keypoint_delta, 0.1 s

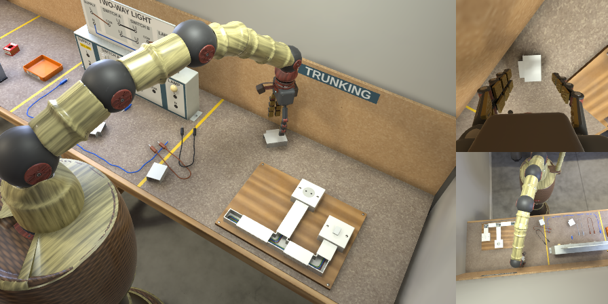R 215 1073 1069, 0 100 -1, 20 -1 -98, 87. Base. Camera 1176, 2 76 65, 100 -3 0

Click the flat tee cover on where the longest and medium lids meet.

R500512505502500497502501506 B500500500
